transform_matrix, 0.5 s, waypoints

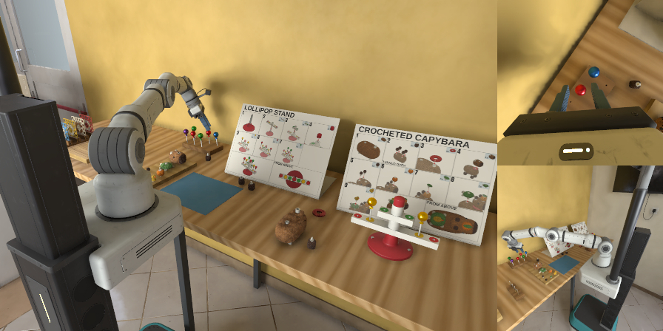R 797 267 111, 25 -38 -89, -83 -55 1, 43. Base. Camera -457 -675 631, 79 45 -43, 49 -87 -1
matrix: 0.494 -0.834 0.246 0.797 -0.743 -0.551 -0.380 0.267 0.453 0.005 -0.892 0.111; gripper: 0.043
base: 0.000 0.000 0.000

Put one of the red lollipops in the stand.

matrix: 0.494 -0.834 0.246 0.798 -0.742 -0.552 -0.380 0.266 0.453 0.005 -0.892 0.082
